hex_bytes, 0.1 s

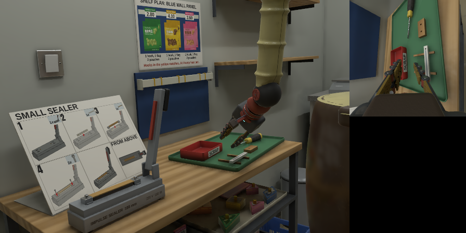R 188 291 1159, -28 65 71, 58 70 -41, 36. Camera 380, -1 17 99, 100 5 0

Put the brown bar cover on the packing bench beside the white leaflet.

6ED7FF7688177BC829B93
